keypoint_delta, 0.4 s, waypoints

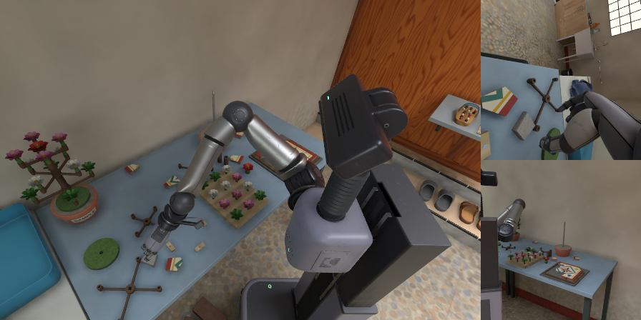R -236 757 371, -40 90 19, -39 2 -92, 35, tips 12 7 104, 13 72 105, 5 37 62, -8 34 55. Base. Camera 867, 3 69 72, 100 -5 0

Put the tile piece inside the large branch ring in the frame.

R506562497475482512471480513t500500500i500500500m500500500r500500501 B500500500
